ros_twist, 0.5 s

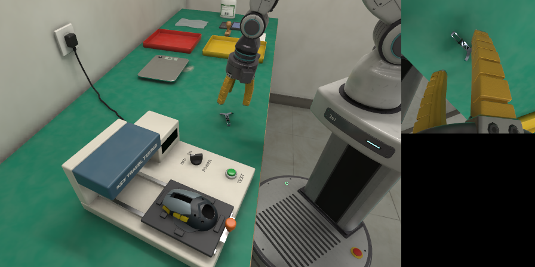R 296 -281 81, 9 -11 -99, 60 -79 14, 72. Camera 734 256 533, -38 -64 -66, -87 50 2

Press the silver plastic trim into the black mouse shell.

twist: {linear: {x: 0.006, y: -0.010, z: -0.033}, angular: {x: 0.05, y: 0.03, z: -0.09}}
gripper: {position: 0.072}
